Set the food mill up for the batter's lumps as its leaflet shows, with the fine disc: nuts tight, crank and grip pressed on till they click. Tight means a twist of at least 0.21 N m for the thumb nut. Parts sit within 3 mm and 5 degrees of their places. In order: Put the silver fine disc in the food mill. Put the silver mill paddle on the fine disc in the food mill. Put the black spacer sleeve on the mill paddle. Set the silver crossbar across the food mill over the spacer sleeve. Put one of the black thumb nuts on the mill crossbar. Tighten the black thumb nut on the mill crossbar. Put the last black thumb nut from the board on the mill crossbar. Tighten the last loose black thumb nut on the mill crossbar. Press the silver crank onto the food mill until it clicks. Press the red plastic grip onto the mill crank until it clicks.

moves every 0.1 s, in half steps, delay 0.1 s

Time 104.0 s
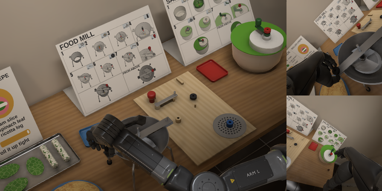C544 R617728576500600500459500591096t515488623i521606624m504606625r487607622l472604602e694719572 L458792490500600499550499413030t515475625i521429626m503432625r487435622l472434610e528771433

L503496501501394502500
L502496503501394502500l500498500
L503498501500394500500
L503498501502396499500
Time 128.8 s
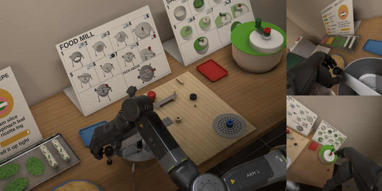C544 R617728576500600500459500591096t515488623i521606624m504606625r487607622l472604602e694719572 L458792490500600501599500511033t514477624i521429625m504429626r487429622l472427609e529772431

L503498501499400498500t501499500e480444575
L502498499499400498500
L503496498497400499500e488448596
L504498500497402499500
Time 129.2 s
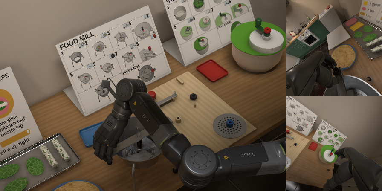C544 R617728576500600500459500591096t515488623i521606624m504606625r487607622l472604602e694718572 L458793490500600501566499576032t515477624i521429625m504429626r487429622l472427609e524761446

L503494501500408500500e500460605
L504496500500422500500t500496500i500504500m500505500r500505500l500504500e505462602
L505494497500448500500i500505500m500506500l500505500
L505494497500472500500t500496500m500506500r500505500l500505500e507490547
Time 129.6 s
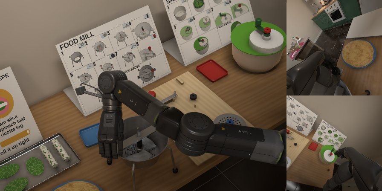C544 R617728576500600500459500591096t515488623i521606624m504606625r487607622l472604602e694719572 L458793490500600500509500600028t515475624i521431625m504432626r487431622l472429609e524753467

L503496498500486500500t500501500i500505500m500506500r500505500l500505500
Li500505500m500506500r500505500l500505500
Li499500500m500506500r500505500l500505500
L504498500500500500500t500496499i500502499m500501499r500505500l500505500
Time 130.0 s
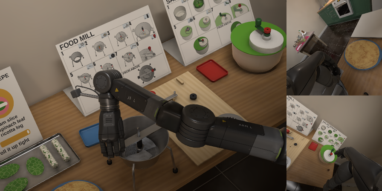C544 R617728576500600500459500591096t515488623i521606624m504606625r487607622l472604602e694719572 L458792490500600500499500600023t515475624i521436626m504438626r487438622l472436609e525751474

Lt501490498i500504498m500501498
Lt501489498
Lm500503499
L503496498500502500500t500491498i499506499
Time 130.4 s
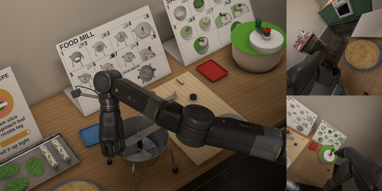C544 R617728576500600500459500591096t515488623i521606624m504606625r487607622l472604602e694719572 L458793490500600500499500600021t515473624i522435625m504438625r487442622l472440609e525751474

L503496498500524500500t501485496i499510498m500506498
L503496498500554500500t501480494i499512497m500507497
L503498498501574502500
L503498498501584502500t501479493i499514496m501508497r500502500l500502500
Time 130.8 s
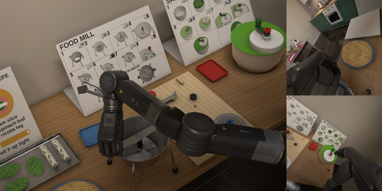C544 R617728576500600500459500591096t515488623i521606624m504606625r487607622l472604602e694719572 L458793490500600500526500597020t516472624i521436625m503439625r487442622l472440609e524751466

L503498498500588500500t501476492i499515495m501508497
L503498498500590500500t501473490i499517494m501509496
L503498498500592500500t502470488i499518493m501510496
L503496498500594500500t501471489
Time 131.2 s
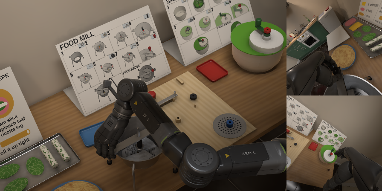C544 R617728576500600500459500591096t515488623i521606624m504606625r487607622l472604602e694719572 L458793490500600500580500561019t516471624i521436626m504439625r487444622l472442609e525759445

L503496498500590500500i500519493
L501496497500580500500
L502496499500562500500
L502496499500534500500
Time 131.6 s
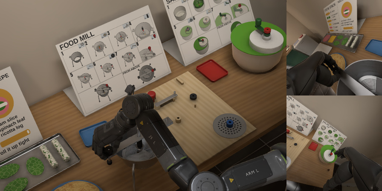C544 R617728576500600500459500591096t515488623i521606624m504606625r487607622l472604602e694719572 L458793490500600499600500502018t516471624i522436625m504439625r487444622l472442609e528772433

hold
hold
L502498499502546499500
L502498499502590499500
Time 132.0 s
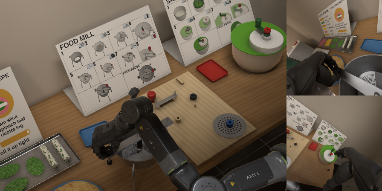C544 R617728576500600500459500591096t515488623i521606624m504606625r487607622l472604602e694719572 L458793490500600499599500490018t517471624i522436625m504439626r487444622l472442609e529774431

L502496499502594499500
L502496499500574500500e501492495
L504496502501544502500t497471489i498520493m500508497
L507496503
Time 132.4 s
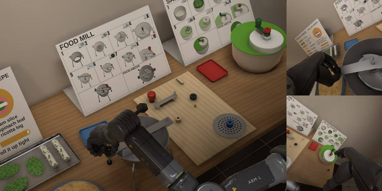C544 R617728575500600500459500591096t515488623i521606624m504606625r487607622l472604602e694719572 L457793489500600500576500435017t518471624i522435626m504442625r487444622l472442609e530776429

hold
hold
Lt497479493i499516495m501505498
L505496504498498501500t499493498i500506499m500502499
L507498503498496501500t500501500i500499500m500499500r500499500l500499500
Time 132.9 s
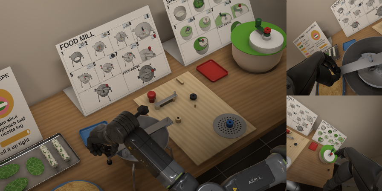C544 R617728576500600500459500591096t515488623i521606624m504606625r487607622l472604602e694719572 L457793489500600501574501433018t518470624i520434626m503441625r487444622l472442609e530776428

L505498501499490498500t500501500i501499500m500499500r500498500l500498500
L505498501499462498500t500501500i500498500m500498500r500497500l500497500
L505498501499430498500t500502500i500498500m500498500r500497500l500497500
L505498501500414500500t500505500i500495500m500493500r500493500l500493500
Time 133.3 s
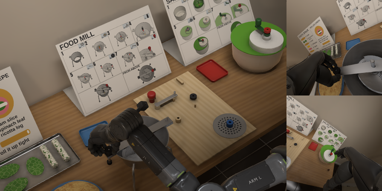C544 R617728576500600500459500591096t515488623i521606624m504606625r487607622l472604602e694719572 L458793489500600500586500449023t518473624i521432626m503439626r487441622l472439609e530776428

L503496501498416501500t497496500i500506499m501501499r500502500l500503500
L503498501498438501500t497494500i500508499m501501499r500505500l500505500
L503498501500464500500m501501500r500505500
L502498499500482500500t500497500i500502500m500501500r500499500l501499500
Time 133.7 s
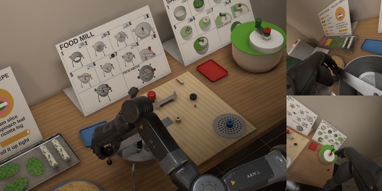C544 R617728576500600500459500591096t515488623i521606624m504606625r487607622l472604602e694719572 L458793490500600500600500498022t515472625i521434626m504436625r487443622l472441609e529773431

Lt502493498i500504499m500503499
Lt503487496i500506498m500504498
L503498498500498500500t503486496i500508498
Lt502486496i499508498m500504499r500501500
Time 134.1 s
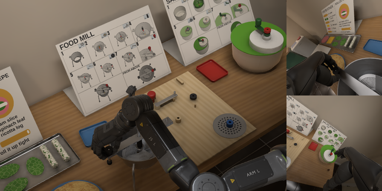C544 R617728576500600500459500591096t515488623i521606624m504606625r487607622l472604602e694719572 L458793490500600500600500503021t515471624i521434626m504437625r487441622l473439609e528772432

Ll500501500
L502496499500506500500t503483495i499511497m501505499
L502496499500530500500t504474491i499516495m501507498
L502496499500554500500t505469488i499518494m501508497
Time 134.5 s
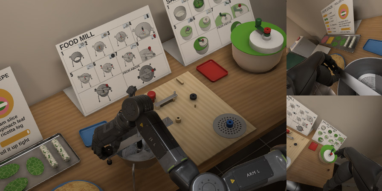C544 R617728576500600500459500591096t515488623i521606624m504606625r487607622l472604602e694719572 L458793490500600500600500500020t515470624i521434626m504438625r487442622l473440609e528772432

L502496499501568502500i499519494
L501496502501566502500i499520493
L502496503501540502500t498470488e503512498
L503496505500516500500t495471488
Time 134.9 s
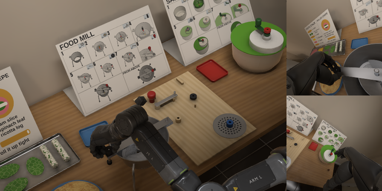C544 R617728575500600500459500591096t515488623i521606624m504606625r487607622l472604602e694719572 L458793489500600500590500456017t523469624i520433626m504440624r487442622l473440609e530775428

L503496505500504500500
Lt493471488
Lt497474490i500519494m501504498
Lt496488496i500509498m500502499
Lt500501500i500499500m500499500
Lt500501500r500499500l500499500
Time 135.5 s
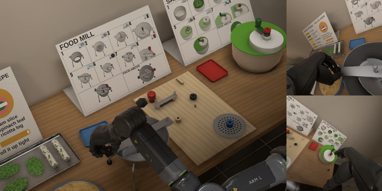C544 R617728575500600500459500591096t515488623i521606624m504606625r487607622l472604602e694719572 L458793489500600500589500454017t523469624i520433626m504440625r487442622l473440609e530776428

Lt500501500i500498500m500498500r500498500l500498500
Lt500501500i500498500m500498500r500497500l500497500
Lt500503500i500496500m500497500r500495500l500495500
Lt496508500i500495500m501491500r500488500l500488500
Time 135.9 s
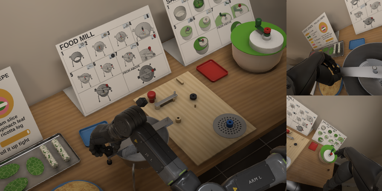C544 R617728576500600500459500591096t515488623i521606624m504606625r487607622l472604602e694719572 L458792490500600500588500453023t523472625i520431626m503437625r487440622l473438609e530776428

Lt494506500i501498500m501490500r500490500l500491500
Lt494504500i501501499m500494500l500493500
Lt496500500
hold
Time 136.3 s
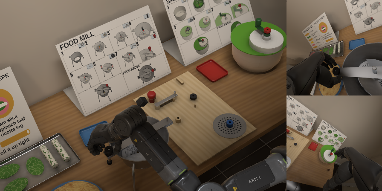C544 R617728576500600500459500591096t515488623i521606624m504606625r487607622l472604602e694719572 L458792490500600500588500453035t518478625i521428626m504428625r487429622l473428609e530776428

Lm500501500
Lt499500500
hold
Lt499498499r500502500
Lt500494499i500504500m500504500r500506500l500504500
Lt500495500
Li500504500m500504500r500506500l500504500
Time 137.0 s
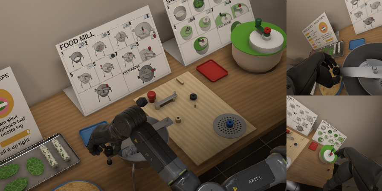C544 R617728576500600500459500591096t515488623i521606624m504606625r487607622l472604602e694719572 L458792490500600500588500453031t515476624i521430625m504429625r487431622l472427610e530776428

Lt500497500i500504500m500504500r500506500l500505500
Lt500499500i500504500m500504500r500506500l500505500
Lt500501500i500499500m500504500r500506500l500506500
L503498501500520500500m500504500r500506500l500506500
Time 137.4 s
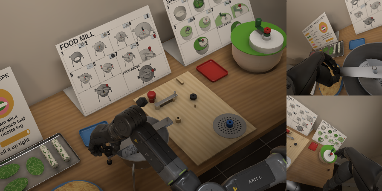C544 R617728576500600500459500591096t515488623i521606624m504606625r487607622l472604602e694719572 L458792490500600500588500453023t515473624i521433626m504435625r487439622l472434610e530776428

L504498500500548500500m500505500r500506500l500506500
L504498500500566500500t500493498i500505499m500501499r501498500l500501500
L505496501500570500500t501484496i499510498m501503499
L507496503500550500500t502475492i499515496m501505497
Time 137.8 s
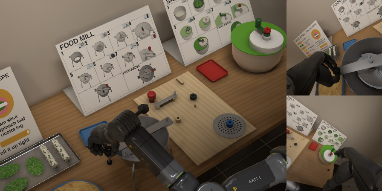C544 R617728576500600500459500591096t515488623i521606624m504606625r487607622l472604602e694719572 L458793489500600500571500429023t515473624i521432625m503438625r487444622l472440610e530775429

Lt503471489i499518495m501508497
Lt502471488i500518494
Lt501470488i500519494m501509497r500501500l500501500
L505496504500502500500t500471488
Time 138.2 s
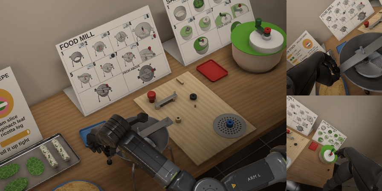C544 R617728575500600500459500591096t515488623i521606624m504606625r487607622l472604602e694719572 L458793489500600500554500416018t518469624i521433626m504437625r488440622l472438610e529774430

L507496503500514500500
L507496503500530500500
L507496503500540500500
L509496504500542500500
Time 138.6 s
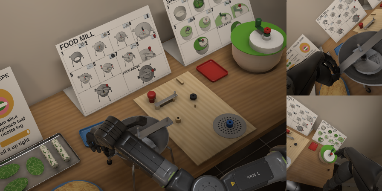C544 R617728575500600500459500591096t515488623i521606624m504606625r487607622l472604602e694719572 L457793489500600500542500409018t517469624i522433626m504439625r488441622l472439610e529772431

L510496505500532500500
hold
Lt498471488i499520493
hold
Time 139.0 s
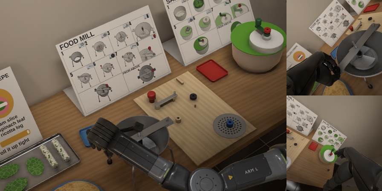C544 R617728576500600500459500591096t515488623i521606624m504606625r487607622l472604602e694719572 L457793490499600501525501403017t518469624i522433626m504440625r488441622l472439610e527769435

L510496501499502498500i499521493
L510496501499512498500t498468486i499522492m501508496
L511496503499526498500
L510498501499534498500
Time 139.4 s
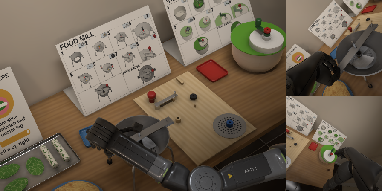C544 R617728576500600500459500591096t515488623i521606624m504606625r487607622l472604602e694719572 L457792490499600501520501402017t518468624i521433626m504440625r488441622l472439610e527768436

L512498500497538499500i499523492
L512498500497528499500
L511496503500514500500
hold
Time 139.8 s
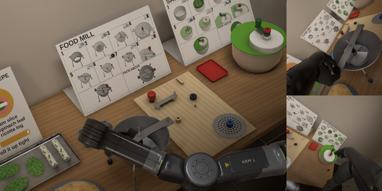C544 R617728576500600500459500591096t515488623i521606624m504606625r487607622l472604602e694719572 L457793490500600500500500400017t518469624i521433626m504440624r488441622l472439610e525763442

Lt497468486m501506498
Lt498472489i499521493
Lt498486496i499510498m500503499
Lt500501500i500499500m500500499
Lm500499500r500499500l500499500
Lt500501500i501498500m501498500r500498500l500498500
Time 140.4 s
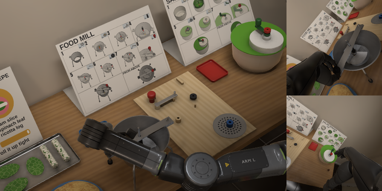C544 R617728576500600500459500591096t515488623i521606624m504606625r487607622l472604602e694719572 L457793490499600501500501400019t519470624i521432626m503440625r488441622l472439610e525763442

Lt499501500i500498500m501497500r500497500l500497500
Lt499503500i500496500m501495500r500495500l500495500
Lt498510500i500492500m500489500r500491500l501489500
Lt498511500i500495500m500487500r500491500l500490500
